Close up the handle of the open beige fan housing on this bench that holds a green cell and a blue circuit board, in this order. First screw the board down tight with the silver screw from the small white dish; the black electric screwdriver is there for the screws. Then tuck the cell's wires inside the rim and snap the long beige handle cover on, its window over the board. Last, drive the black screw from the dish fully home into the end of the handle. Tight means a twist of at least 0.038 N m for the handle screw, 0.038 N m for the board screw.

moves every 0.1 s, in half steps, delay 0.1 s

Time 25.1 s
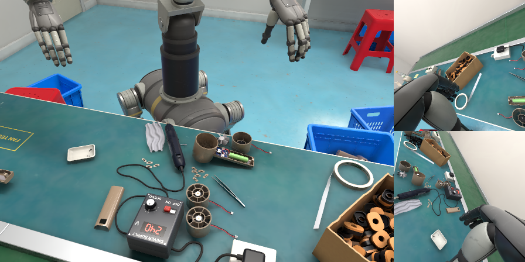C541 R422577415500600500549500413081t513490603i518589604m503590605r489590602l476588586e394475483 L549568404500600500451500587081t513510603i518411604m503410605r489410602l476412586e599540474

hold
R500508500 L500510498e497528495
R500524498502500500500e513514489 L501530496502500500500e493578486
R503542497504500501500e522526483 L501552496504500501500e491618477
R503552495503500503500e524538487 L503560495504500501500e488632473
R500552498e517548496 L502556498e483630474
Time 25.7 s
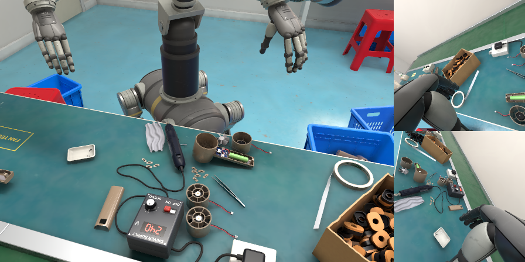C541 R423586414499600502549503413081t513490603i518589604m503590605r489590602l476588586e397480479 L550578404499600502451497587081t513510603i518411604m503410605r489410602l476412586e597562470

R500548500502500500500e518544494 L499542504e486606472
R503550497505500503500e524536475 L497530503498500500500e507562469
R504544493509500504500e535526471 L498518502496500499500e525522463
R503524497505500503500e527514488 L500502502497500497500e523498470
R500504500 L499492504e509490488
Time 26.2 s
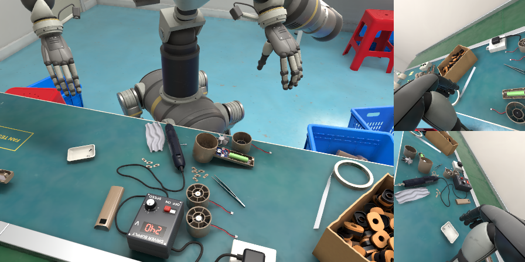C541 R423597413496600507549508413081t513490603i518589604m503590605r489590602l476588586e404489475 L550586404500600501451499587081t513510603i518411604m503410605r489410602l476412586e599577462

R497496503
hold
hold
hold
Ri499500500m500494500r500499500
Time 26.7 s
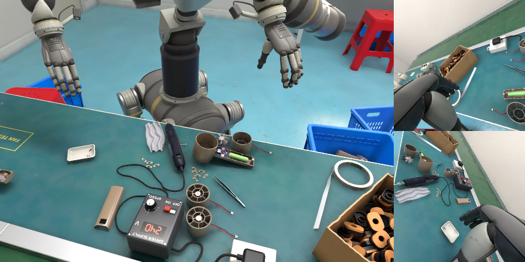C541 R423597413496600507549508413081t513490603i518589604m503590605r489590602l476588586e404489475 L550585404500600500451500587081t513510603i518411604m503410605r489410602l476412586e599576462

Ri497500500m500472495r500483501l501493503
Ri496500500m501453477r501456489l503469505
Ri496500500m502456463r502447464l506449489
Rm502476466r502464455l505454464
Rm501493481r501486468l504477460
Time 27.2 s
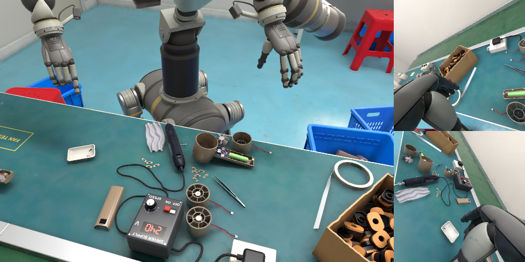C541 R423596413496600507549507413062t513490603i513588604m505540577r491538580l479544585e404489475 L549585404500600500451500587081t513510603i518411604m503410605r489410602l476412586e599576462

Rm500498493l501497475
Rm500499496r500500498l500500494
R501504496t500502501i500498501r500501496l500500498 L500500500
R505522479497506505500t500504501i500495501m500500498
R508542457491512510500t500504501
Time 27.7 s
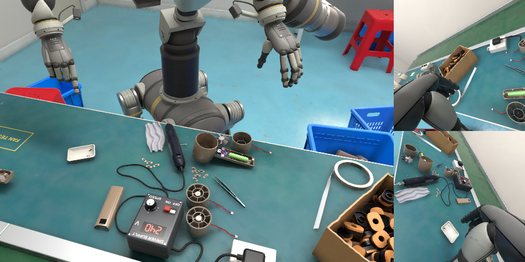C541 R423597413496600506549507413059t513490603i513587605m505536563r491534557l482532551e403489475 L549584405500600500451500587081t513510603i518411604m503410605r489410602l476412586e599576462

R512556439489514512500t500505501i500495500
R514562431487516513500i500497500
R516566430486516515500
R516566432485516519500
R514564440484514525500t500502500
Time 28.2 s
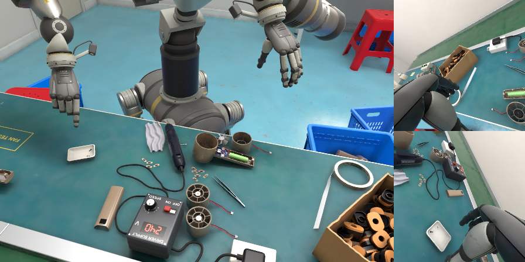C541 R426613396484599497536503407050t513496605i513580605m505536563r491534555l482533550e397501454 L549585405500600500451500587081t513510603i518411604m503410605r489410602l476412586e599576462

R513560454485512531500t500502500
R512548474485508538500t500502499
R508538492486502542500t500505501i500492501m500500499l501500499
R506532501486500544500t500499500i500499500l501500500
R505530503486500542500t500499500i500501500
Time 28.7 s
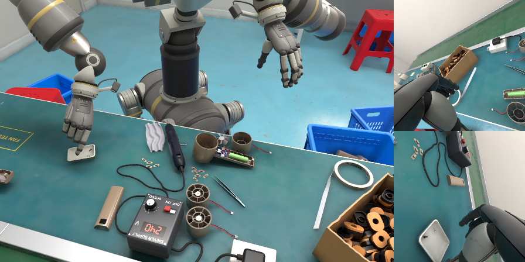C541 R428626387453587486529500404044t513500605i513576606m505536562r491534555l482533550e394523434 L549585404500600500451500587081t513510603i518411604m503410605r489410602l476412586e599576462

R505528503489500539500t500499499
R504522501491500531500
R502512500494500519500
hold
hold
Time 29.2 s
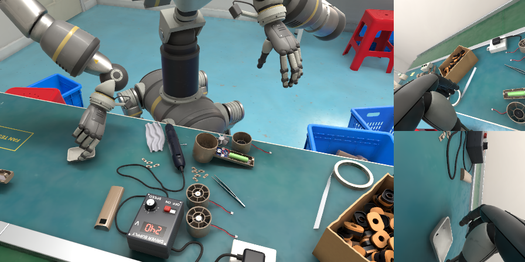C541 R429631387432571480528500404046t513499604i513579606m505536562r491534555l482533550e393545429 L549585404500600500451500587081t513510603i518411604m503410605r489410602l476412586e599576462

R500514500
R500526502
R498528502
R498520500
R500510500
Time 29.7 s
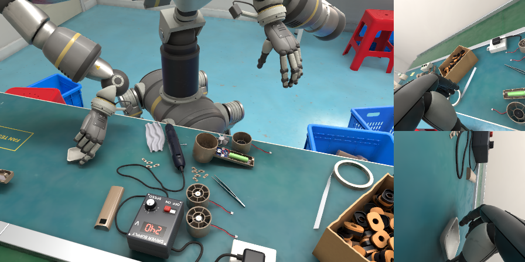C541 R428635388432571480528500404046t513499604i513579606m505536562r491534555l482533550e394549429 L549585404500600500451500587081t513510603i518411604m503410605r489410602l476412586e599576462

hold
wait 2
R500504500
R500508500
R500510500
R500512500
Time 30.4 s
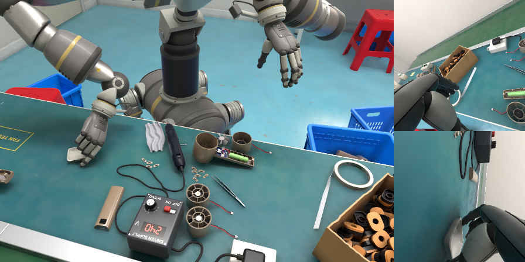C541 R428637388432571480529500404046t512499604i512579606m505536562r491534555l482533550e394551429 L549585404500600500451500587081t513510603i518411604m503410605r489410602l476412586e599576462

R500500500
R498498500i502501500
Rt503500501
hold
hold
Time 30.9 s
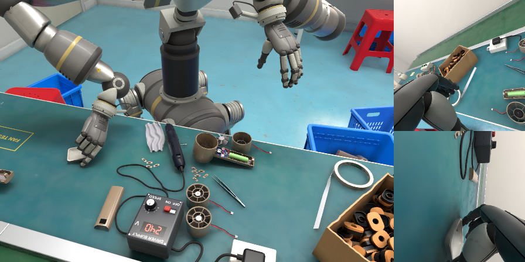C541 R428637388432571480528500404047t512499605i512579605m505536562r491534555l482533550e394551429 L549585405500600500451500587081t513510603i518411604m503410605r489410602l476412586e599576462

Rt502500500i501501500
Ri501499500
R498500500t501503500i500496500
hold
Rt500504500i500495500
R500500500t500503500i500496500
Rt500503500i500495500
Rt501503500i500495500
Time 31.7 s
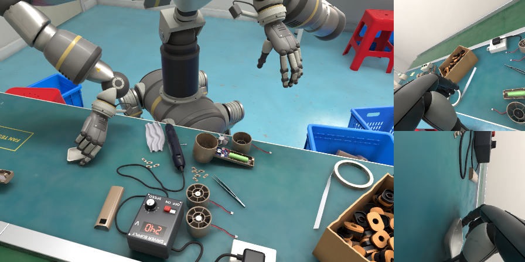C541 R428636388432571480528500404040t512502605i512574605m505536562r491534555l482533550e394550429 L549585404500600500451500587081t513510603i518411604m503410605r489410602l476412586e599576462

Rt501503500i500495500
Ri500495500
Rt500503500i500495500
Ri500495500
Rt500503500i500495500
